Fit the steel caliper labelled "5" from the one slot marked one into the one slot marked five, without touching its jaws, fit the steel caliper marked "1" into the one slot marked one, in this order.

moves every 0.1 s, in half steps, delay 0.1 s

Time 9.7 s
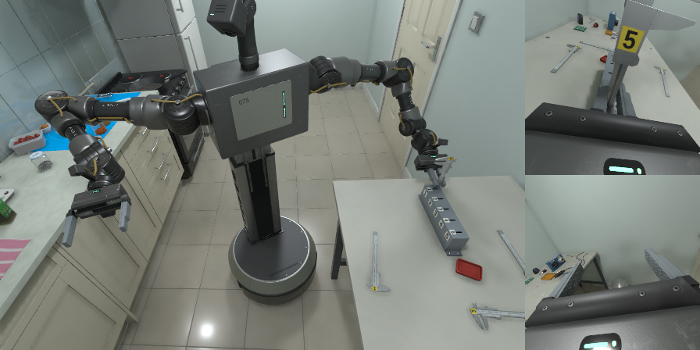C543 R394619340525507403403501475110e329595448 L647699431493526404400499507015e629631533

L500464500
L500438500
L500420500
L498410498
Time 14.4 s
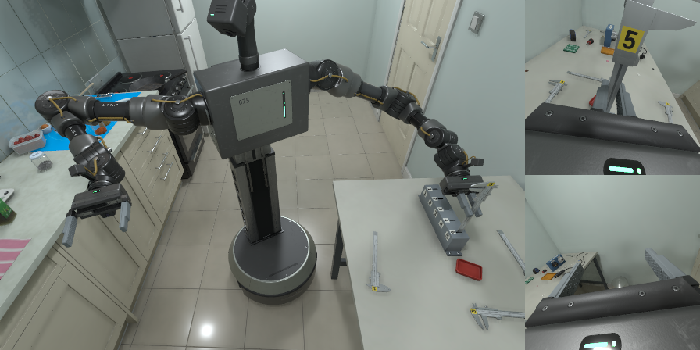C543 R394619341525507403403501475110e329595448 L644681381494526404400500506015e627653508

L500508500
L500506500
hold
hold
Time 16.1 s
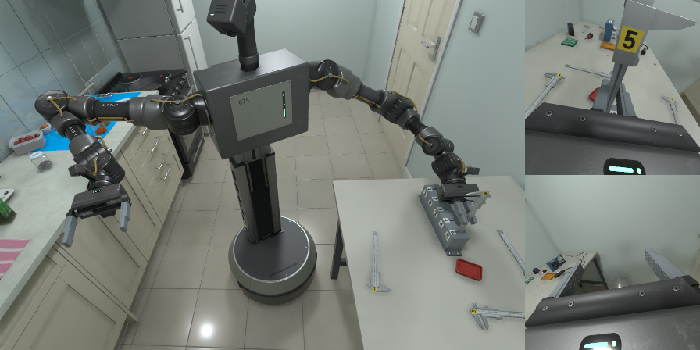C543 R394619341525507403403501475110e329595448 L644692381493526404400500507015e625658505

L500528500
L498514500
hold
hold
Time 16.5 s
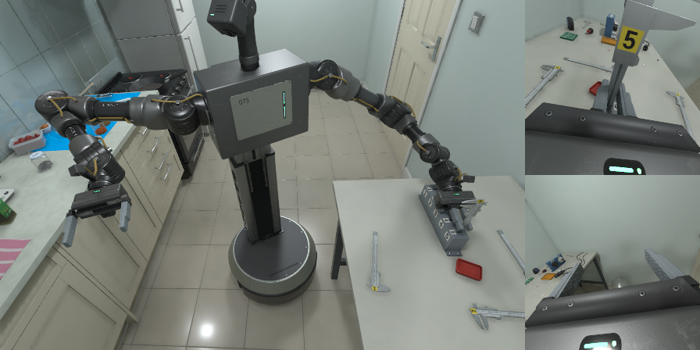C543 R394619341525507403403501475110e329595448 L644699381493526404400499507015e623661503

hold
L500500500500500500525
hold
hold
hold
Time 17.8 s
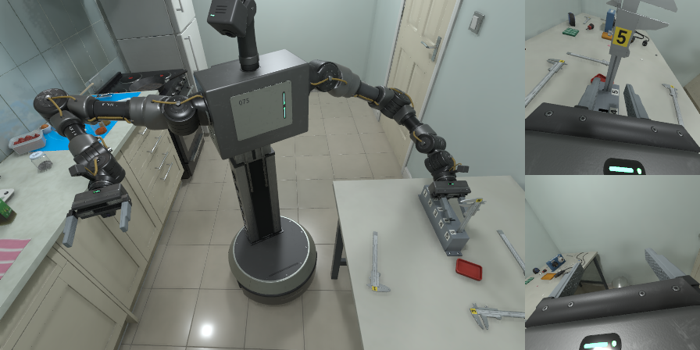C543 R394619340525507404403501475110e330594447 L642696393493532405400500507043e625656514

L445508508537508496500
L442512498541508496500
L442512496541506496500
Re503488494 L444512500541506496500
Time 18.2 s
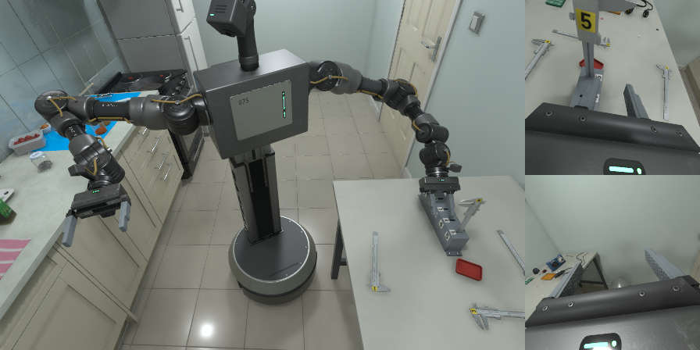C543 R393619340525507403403501475110e329595448 L631698395490555417401500512043e629647515

L444512498541506494500
L442512494541506494500
R500500498 L441514490541508494500
L439514487541508494500
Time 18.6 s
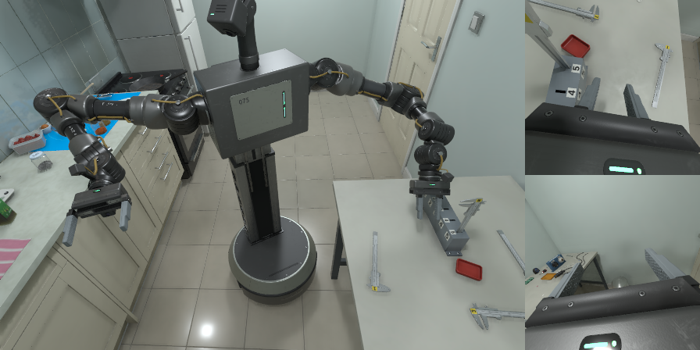C543 R394619341525507403403501475110e330593447 L620701395490576436401500516043e631646503

R500500500e497514508 L435514483541508492500
L436514481541506492500e486488368
L436514479541506492500e483470363
R498500500 L438514479541506492500e477452363
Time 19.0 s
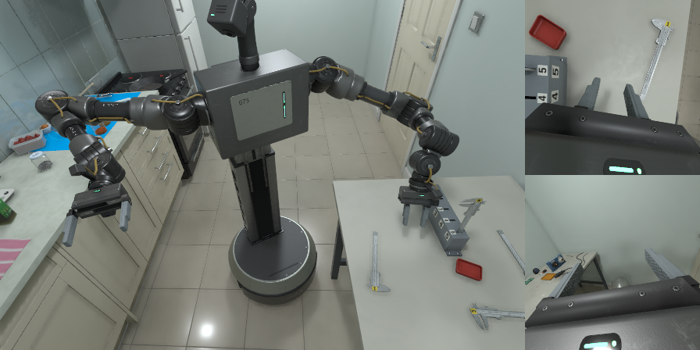C543 R394619341525507403403501475110e329595448 L607703392492591460402500520043e629647480

L434516477541506492500e469434358
L434514475541506490500e457418355
L437512473539506488500e439420357
R500500500e503486494 L439512471539506488500e416428360
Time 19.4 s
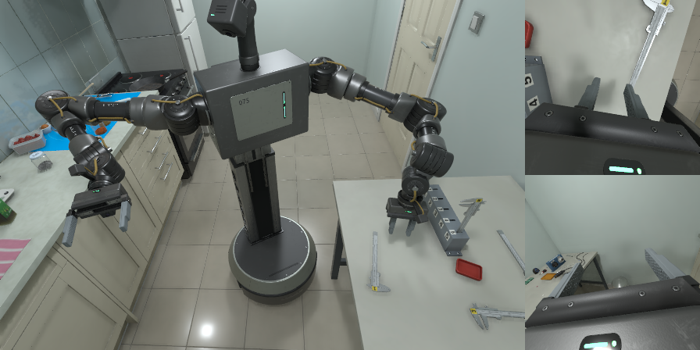C543 R394619341525507403403501475110e329595448 L594707387497599488403500525043e623635452

L437514471539506490500e396440362
L437516467539506490500e373450370
L443512468533506490500e369466391
L457508473525504491500e382482417
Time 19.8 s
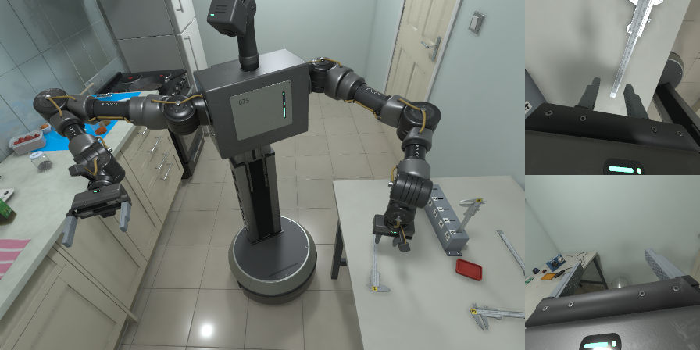C543 R394619340525507403403501475110e330593447 L581710380504599515404499529043e603622424

L473504485517502494500e418492455
Re497512506 L488502495
hold
R502498502
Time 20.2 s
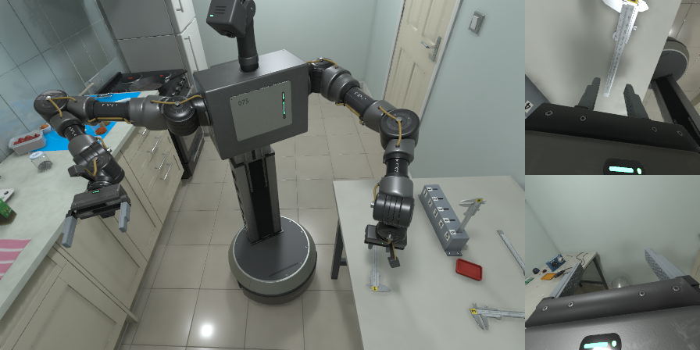C543 R393619340525507403403501475110e330594448 L576710377508596525405500530043e585619413

L500502500
L498502500500502500496
L500518502
L502536504498500500491e498510500
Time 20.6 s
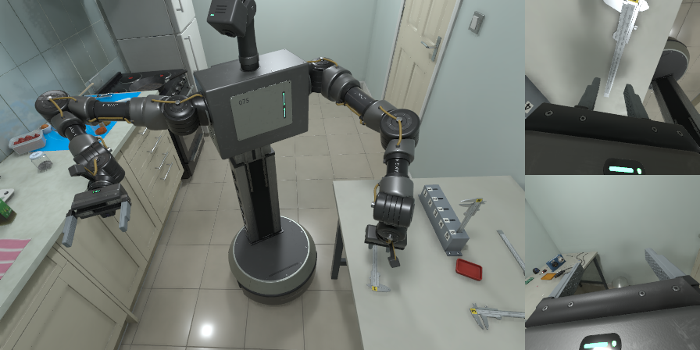C543 R393619340525507403403501475110e329595448 L576711377508597525405500531042e585619413

L503558506e490516495
L503566506e485526494
L502554504
L500532500
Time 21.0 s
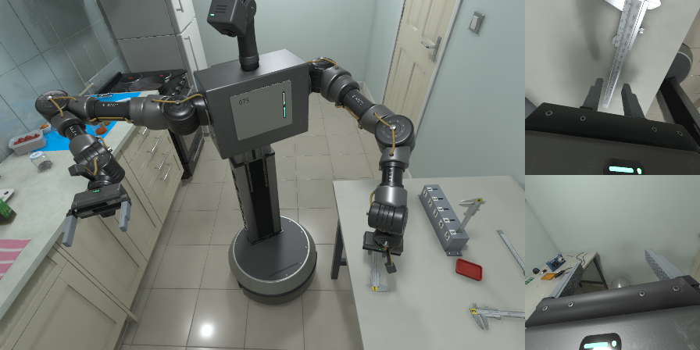C543 R394619341525507403403501475110e329595448 L576723378508597525405500530034e582623412

R502500500e501488494 L500514500
L500506500500500502497
L502500500
R500498500e497510506 L500500500500502500500
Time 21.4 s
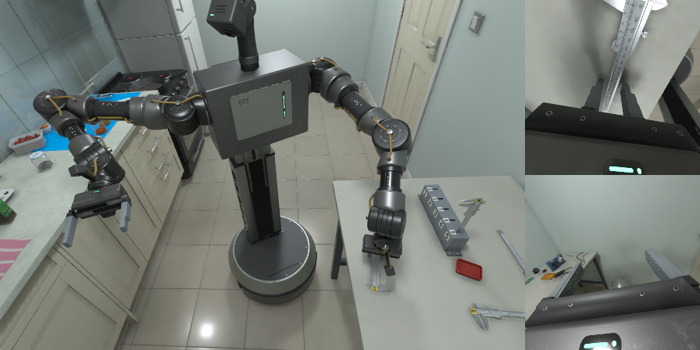C543 R394619340525507403403501475110e330594447 L577726378507597524405500530031e581626412

Re497510506
hold
hold
hold
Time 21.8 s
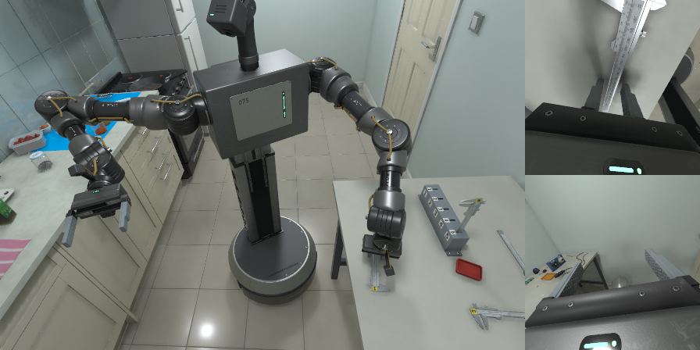C543 R393619340525507403403501475110e329595448 L576725378508597524405500531031e581626412

hold
L500502500
L500506500
L500510500
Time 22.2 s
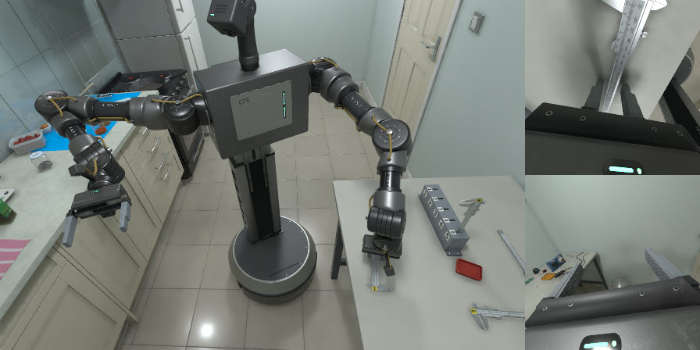C543 R394619340525507403403501475110e329595448 L576726378508597524405500531031e581626412

L500512500
L500510500
L500500500
hold
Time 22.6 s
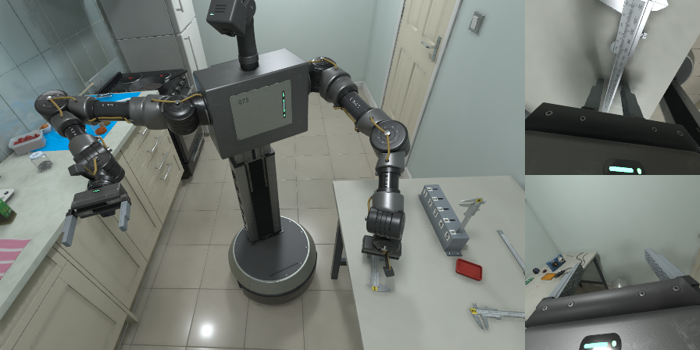C543 R393619341525507403403501475110e329595448 L576727378508597524405500531031e580627412

L502500500
hold
hold
hold
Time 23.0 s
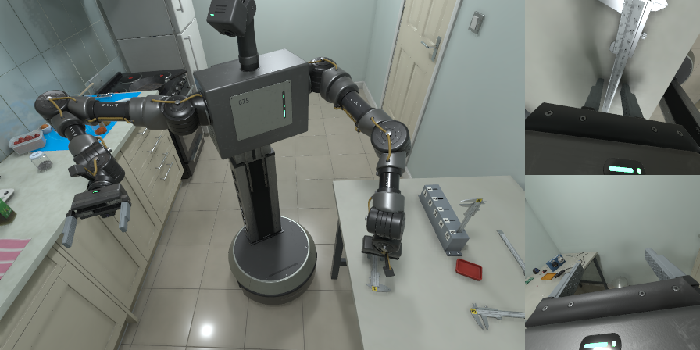C543 R394619340525507403403501475110e329595448 L576727378508597524405500531031e581627412

L502500500500500500469
hold
hold
hold
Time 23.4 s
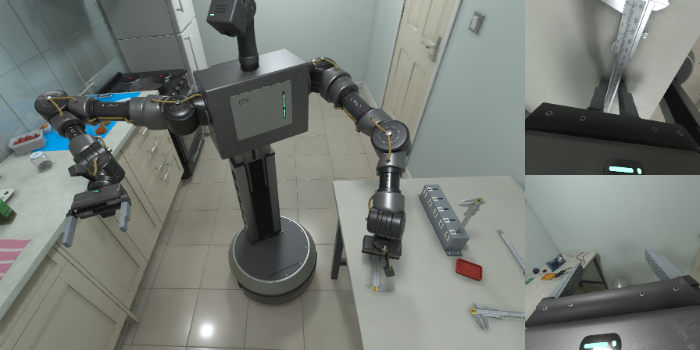C543 R394619340525507403403501475110e329595448 L577727378508597524405500531016e581627412

hold
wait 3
L500480500
L502456502498498500500
L513426507487498505500e577430530
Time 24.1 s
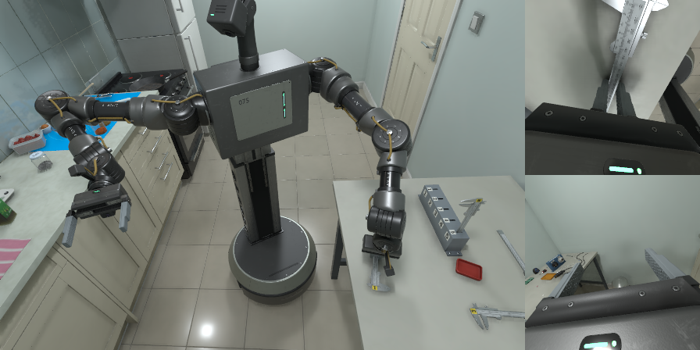C543 R394619340525507403403501475110e329595448 L577724378508597524405500531015e581626412

L524410521477496508500e616412559
L535406528467494510500e638414585
L541414533462494512500
L543424535462494514500
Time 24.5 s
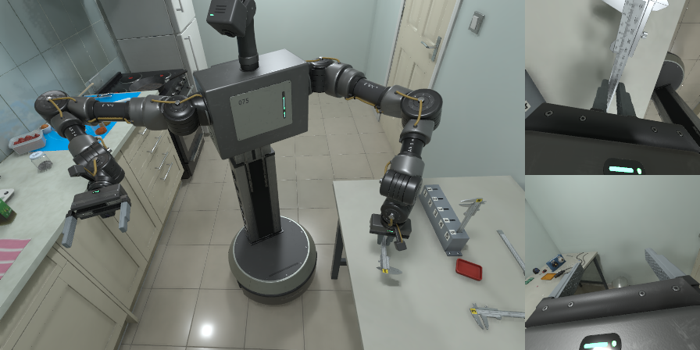C543 R394619340525507404403501475110e329595448 L582707382503600507404501528015e601611422

L545428535462494512500
L546434537463494510500e594484633
L550438540463494510500
L554442542463494510500
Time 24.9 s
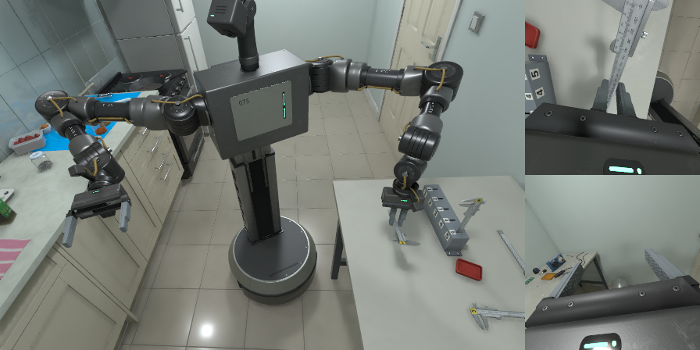C543 R394619340525507404403501475110e329595448 L591693389496598480403501524015e624603447

L556446544461494510500
L557452546461492510500
L559456547461492508500
L561462549461494508500
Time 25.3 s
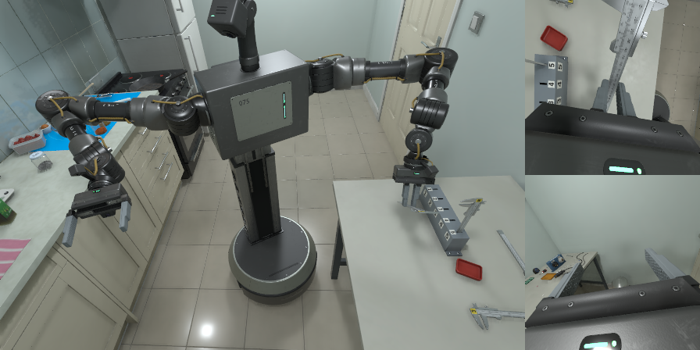C543 R394619340525507404403501475110e329595448 L603682399491588454402500519015e637605479

L565466553461494508500
L568470556461494508500
L570474558461494506500
L572480560461494506500
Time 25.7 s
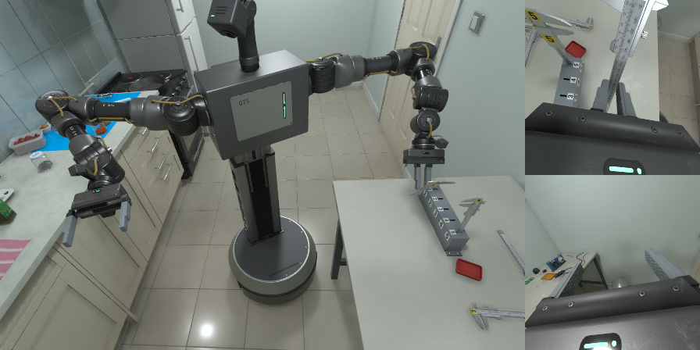C543 R394619340525507404403501475110e329595448 L617675409489572431401500515015e637611513

L574484562461494506500
L578488565459494504500
L581492567459492504500
L583498569459492504500
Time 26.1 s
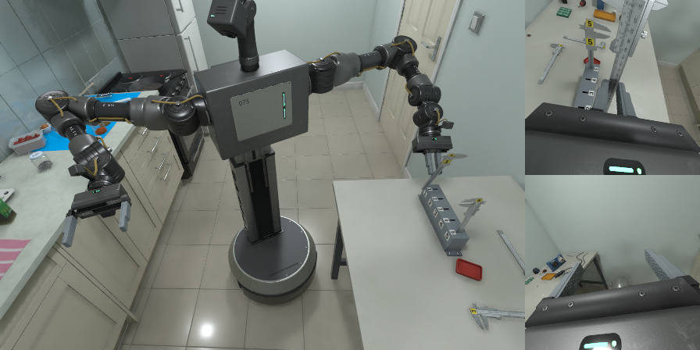C543 R394619340525507404403501475110e329595448 L632673423491550414401500511015e630612538

L581504569461494504500
L561516553472496503500
L537526530482496502500
L515524510
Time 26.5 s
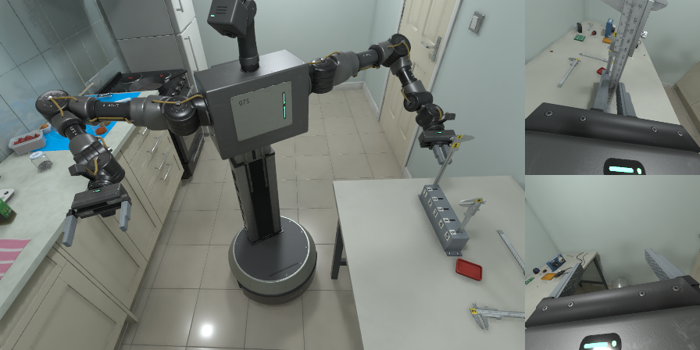C543 R394619341525507404403501475110e329595448 L647674435493528404400499507015e626613545

L504516500
L498506498
L498502500e505494490
Le503494492
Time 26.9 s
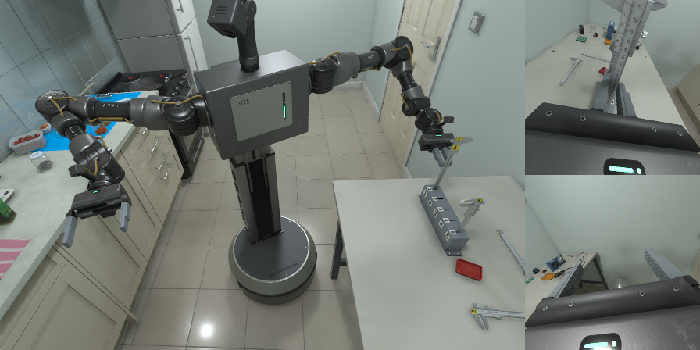C543 R394619340525507403403501475110e329595448 L648678436494526404400499506015e628614542

hold
hold
hold
L498500498498502498500
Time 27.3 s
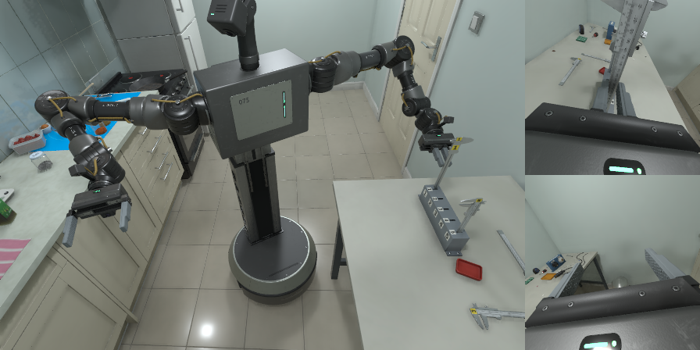C543 R394619340525507404403501475110e329595448 L648678436494526404400499506015e628613541

L498502496
L498506496
hold
hold
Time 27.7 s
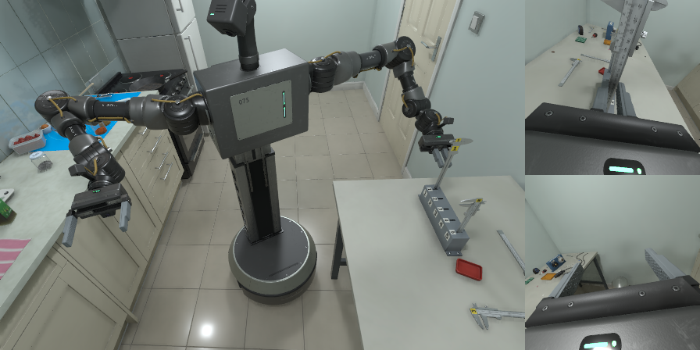C543 R394619340525507403403501475110e329595448 L648679435493526404400500507015e629613540

L500500500
hold
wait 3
L500500502e505496494
L500502502e505496492
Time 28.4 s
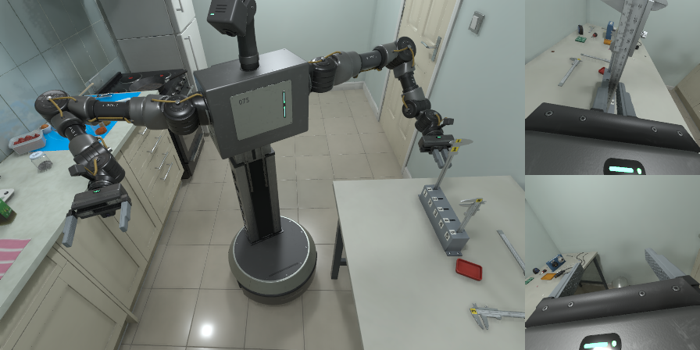C543 R394619340525507403403501475110e329595448 L648679435493526404400500507015e629613539

L498508502e505498490
L500508500e505502490
L500508500
L500508500
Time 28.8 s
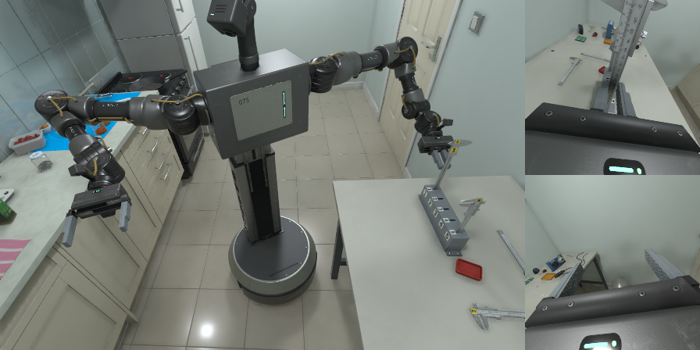C543 R394619340525507403403501475110e329595448 L648680435493526404400500507015e630613537

hold
hold
hold
L498512500
L500528500
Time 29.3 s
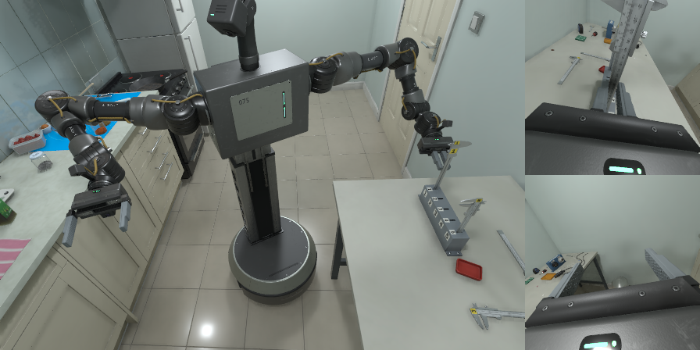C543 R394619340525507403403501475110e329595448 L648681435493526404400500507015e630613536

L500550500
L500564498
L498560498e511536451
L498546500e505532470
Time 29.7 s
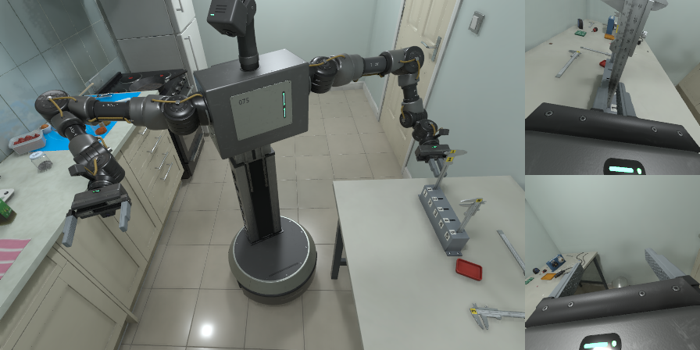C543 R394619340525507403403501475110e329595448 L648692435493526404400500507015e633618528

L498528502
L500512500500498498500
hold
hold
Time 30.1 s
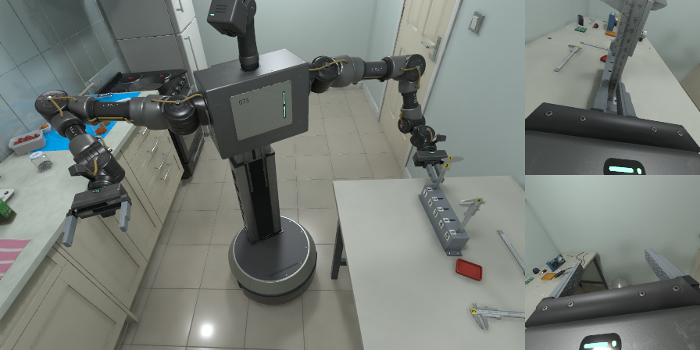C543 R394619341525507403403501475110e329595448 L647697435494526404400501506015e634623523

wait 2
L500500502
L500502500
L500504500
L500500500
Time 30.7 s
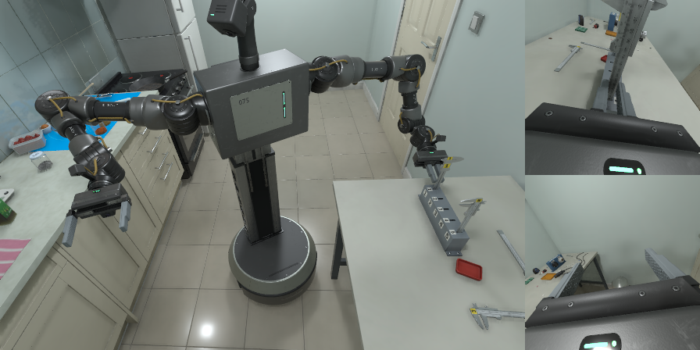C543 R394619340525507403403501475110e329595448 L648698435494526404400501506015e634623523

hold
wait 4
L500500500500500500525
hold
hold
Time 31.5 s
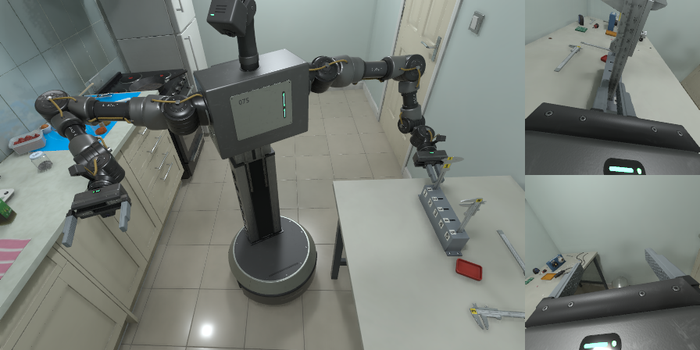C543 R394619340525507403403501475110e329595448 L648698435494526404400501506015e634623523

hold
hold
hold
L500498502
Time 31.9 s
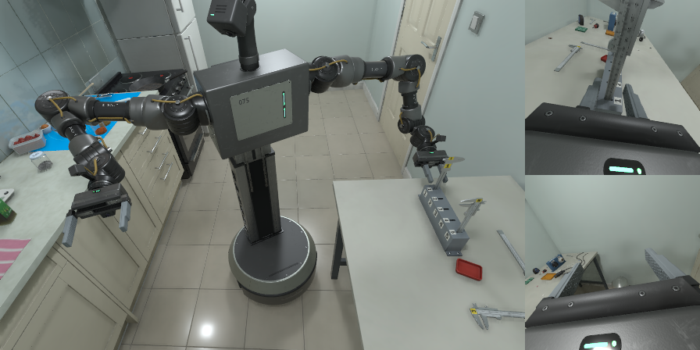C543 R394619340525507403403501475110e329595448 L648698435494526404400501506040e634623523

L500494518
L502488540500500500507
L504482571
L506476593500500500507
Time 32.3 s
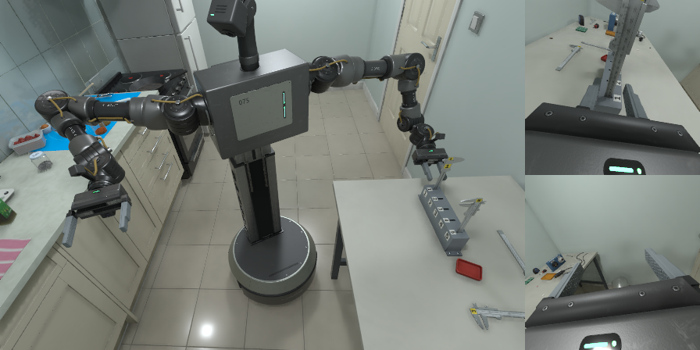C543 R394619340525507403403501475110e329595448 L648696439494526404400501506043e634621526

L505476589
L503482563
L503490532
hold
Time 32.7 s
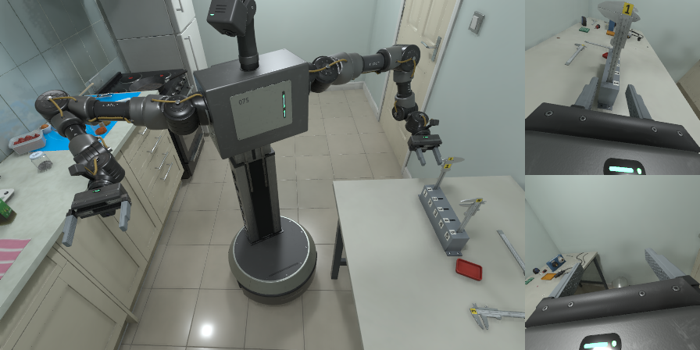C543 R394619341525507403403501475110e329595448 L649692455494526404400501506050e631616533

L500500500
hold
hold
hold
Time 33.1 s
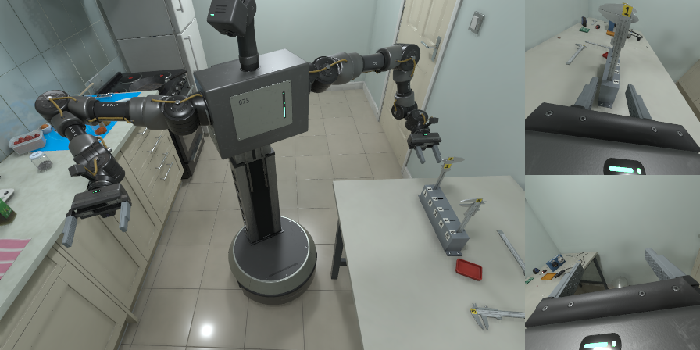C543 R394619340525507403403501475110e329595448 L649692457494526404400501506050e631615534

hold
hold
hold
hold
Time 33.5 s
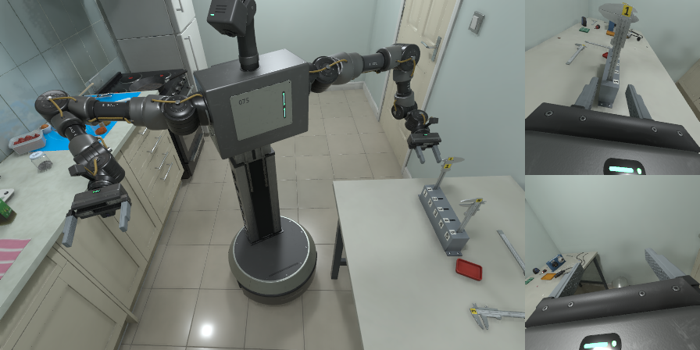C543 R394619340525507403403501475110e329595448 L649692457494526404400501506050e631615534

hold
hold
hold
hold
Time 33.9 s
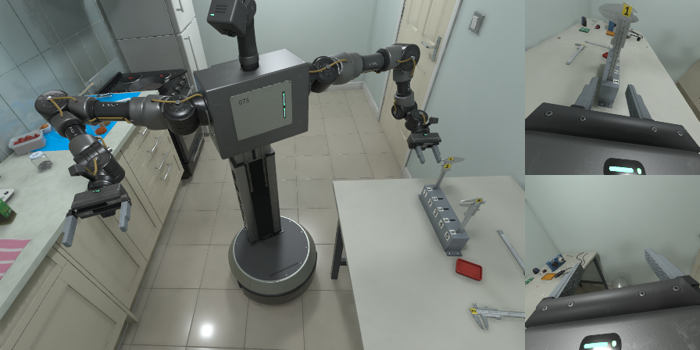C543 R394619340525507403403501475110e329595448 L649692457494526404400501506050e631615534

done
